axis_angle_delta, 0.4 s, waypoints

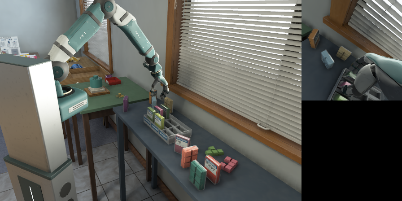R 537 -271 162, -15 26 -95, 69 -66 -29, 49, tips 15 15 124, 21 78 125, 4 79 125. Base. Camera -582 -727 643, 84 37 -39, 41 -91 2

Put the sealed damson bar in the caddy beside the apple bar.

position: 1.5 14.8 0.6; rotation: 0.55 0.50 -0.67 22.0; gripper: 5.0; thumb: 0.0 0.0 0.1; index: 0.0 0.0 0.0; middle: 0.0 0.0 0.0
